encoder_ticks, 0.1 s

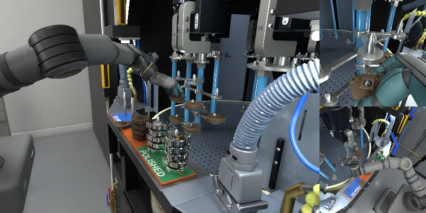R joints 29 66 81 85 63 -85 -33, 647 67 987, 60 15 -79, 24 -97 0, 32, tips 13 8 105, 12 68 106, 6 37 53. Torso joints 524. Base. Camera 283 -549 1163, 41 86 -29, 90 -43 1
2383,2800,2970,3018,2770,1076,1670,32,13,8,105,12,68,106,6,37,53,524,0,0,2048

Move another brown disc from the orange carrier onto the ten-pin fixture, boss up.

2399,2782,2987,3036,2785,1066,1666,33,13,7,105,12,69,105,6,37,53,524,0,0,2048
